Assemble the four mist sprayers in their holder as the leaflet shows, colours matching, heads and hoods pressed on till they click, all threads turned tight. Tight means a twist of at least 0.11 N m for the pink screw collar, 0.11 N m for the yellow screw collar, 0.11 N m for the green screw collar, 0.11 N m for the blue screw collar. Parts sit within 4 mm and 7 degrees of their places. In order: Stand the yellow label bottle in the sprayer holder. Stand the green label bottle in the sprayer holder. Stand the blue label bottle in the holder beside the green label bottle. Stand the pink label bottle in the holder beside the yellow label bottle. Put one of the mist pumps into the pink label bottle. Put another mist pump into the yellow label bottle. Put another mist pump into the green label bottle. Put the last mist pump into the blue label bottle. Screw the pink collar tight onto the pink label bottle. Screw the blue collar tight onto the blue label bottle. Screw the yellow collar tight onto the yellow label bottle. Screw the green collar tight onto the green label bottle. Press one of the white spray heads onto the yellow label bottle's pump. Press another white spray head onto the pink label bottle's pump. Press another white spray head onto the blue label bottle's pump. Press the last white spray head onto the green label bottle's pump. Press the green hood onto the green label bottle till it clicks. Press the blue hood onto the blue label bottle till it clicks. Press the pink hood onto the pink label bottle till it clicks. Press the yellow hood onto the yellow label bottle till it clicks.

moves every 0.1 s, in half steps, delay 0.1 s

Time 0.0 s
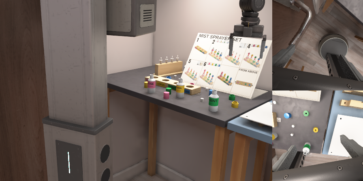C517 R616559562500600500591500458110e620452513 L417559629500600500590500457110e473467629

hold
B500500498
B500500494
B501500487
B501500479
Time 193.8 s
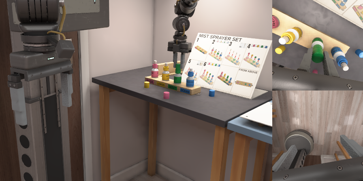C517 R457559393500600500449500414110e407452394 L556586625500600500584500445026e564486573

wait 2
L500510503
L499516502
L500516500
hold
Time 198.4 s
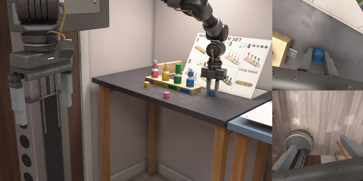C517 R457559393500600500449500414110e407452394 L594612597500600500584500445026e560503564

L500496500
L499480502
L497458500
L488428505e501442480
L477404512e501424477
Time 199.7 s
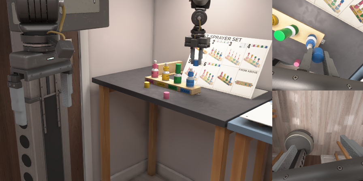C517 R456559393500600500449500414110e407452394 L573576609500600500584500445026e559477558

L489522507
hold
hold
hold
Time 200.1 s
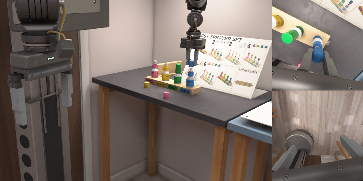C517 R457559393500600500449500414110e407452394 L569579611500600500584500445026e559479559

hold
hold
L500516503
L500532503
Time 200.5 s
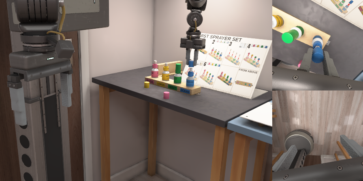C517 R456559393500600500449500414110e407452394 L569579611500600500584500445026e559479559

L499538502
L500532500
L500518500
L500508500501500498500
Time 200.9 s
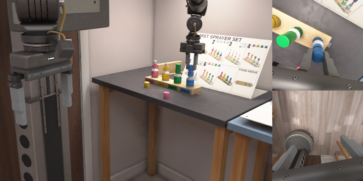C517 R457559393500600500449500414110e407452394 L569585611500600500584500445026e560484560

hold
hold
hold
L500508500e505500504
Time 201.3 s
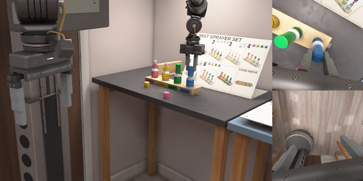C517 R456559393500600500449500414110e407452394 L569586611500600500584500445026e560485560

L500514500
L500516500
hold
hold
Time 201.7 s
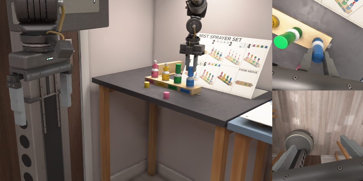C517 R456559393500600500449500414110e407452394 L569586611501600500584500445026e560485560

hold
L500508500
L500502500500500500516
L502500501
